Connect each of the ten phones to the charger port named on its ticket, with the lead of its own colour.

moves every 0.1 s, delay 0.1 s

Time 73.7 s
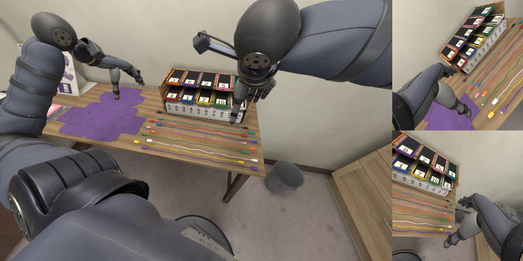C550 R536559322500600500552500585096t515488623i521606624m504606625r487607622l472604602e596512266 L440567360500600500448500415096t515512623i521394624m504394625r487393622l472396602e386570294 E532550

hold
R500498500 L500498500
R500492500e500492500 L500492500e500492500
R500485500e500484500 L500484500e500484500
R500478499e500479500 L500478499e500479500
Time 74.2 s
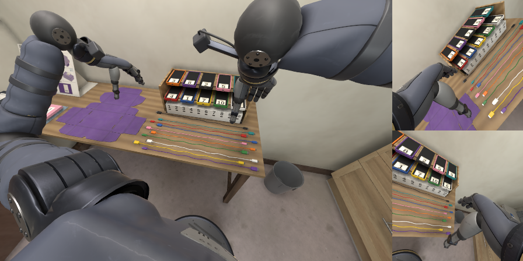C550 R536558322500600500552500585096t515488623i521606624m504606625r487607622l472604602e596513265 L440567360500600500448500415096t515512623i521394624m504394625r487393622l472396602e386571294 E532550

R500474499e500477499 L500474499e500476502
R500475500e500477499 L500475500e500477502
R500479500e500479500 L500478500e500479501
R500481500e500480500 L500480500e500480500
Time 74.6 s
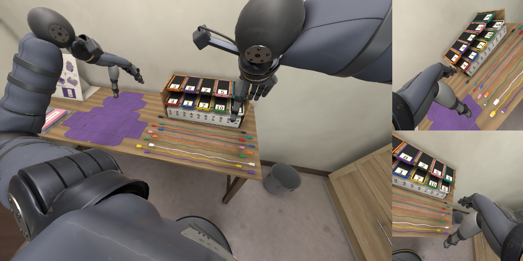C550 R536557322500600500552500585096t515488623i521606624m504606625r487607622l472604602e596513265 L440566360500600500448500415096t515512623i521394624m504394625r487393622l472396602e386570295 E532550

R500480500e500480500 L501480500e500480500
R501479499e500480500 L501479500e500480500
R501479499e500480500 L500479500e500479500
R500480500e500480500 L500480500e500480499
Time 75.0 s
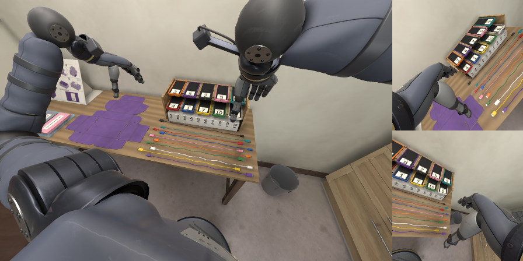C550 R536557322500600500552500585096t515488623i521606624m504606625r487607622l472604602e596512265 L440566360500600500448500415096t515512623i521394624m504394625r487393622l472396602e386569295 E532550

R500480500e500480500 L500480499e500480499
R500482500e500481501 L500483499e500482498
R500488500e501484501 L500489500e500486497
L500495500e500493498
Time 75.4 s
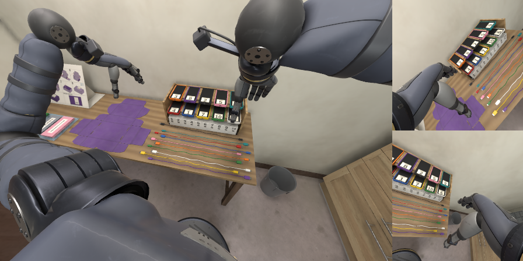C550 R536558322500600500552500585096t515488623i521606624m504606625r487607622l472604602e596513265 L440567360500600500448500415096t515512623i521394624m504394625r487393622l472396602e386570295 E532550

hold
hold
hold
hold
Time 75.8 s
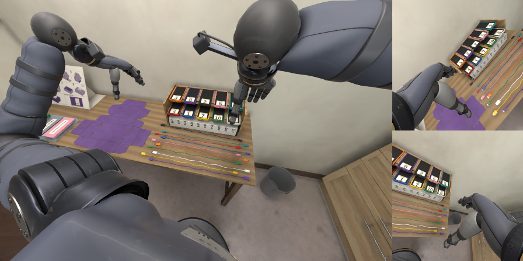C550 R536559322500600500552500585096t515488623i521606624m504606625r487607622l472604602e596512266 L440568360500600500448500415096t515512623i521394624m504394625r487393622l472396602e386570294 E532550

B500500501
B500500507
B499500516
L500500500 B498500528
L498500499 B498500538
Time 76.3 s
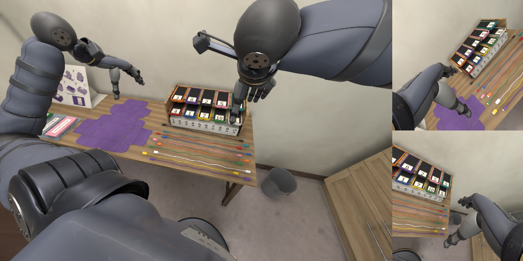C550 R536559322500600500552500585096t515488623i521606624m504606625r487607622l472604602e596512266 L440567360500600500448500415096t515512623i521394624m504394625r487393622l472396602e385570294 E532550

B497500547
B497500555
R499500500 B496500562
L499499499 B496500569
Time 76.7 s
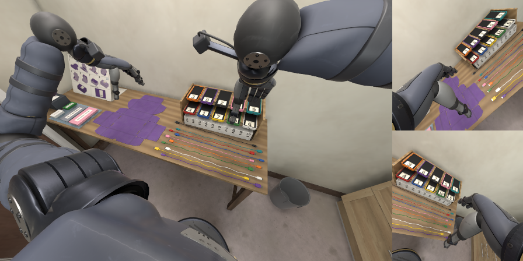C550 R536559322500600500552500585096t515488623i521606624m504606625r487607622l472604602e596512266 L440567360500600500448500415096t515512623i521394624m504394625r487393622l472396602e386570294 E532550

B496500574
R499499499 B496500579
B495500581
B495500582
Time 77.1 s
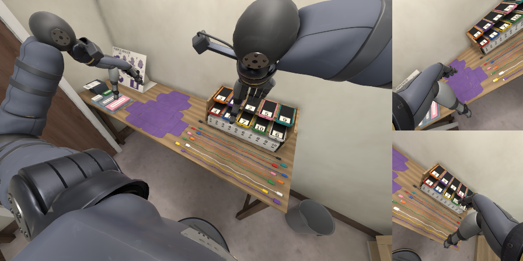C550 R536559322500600500552500585096t515488623i521606624m504606625r487607622l472604602e596512266 L440567359500600500448500415096t515512623i521394624m504394625r487393622l472396602e386570294 E532550

B495500582
B495500581
B495500578
B495500574
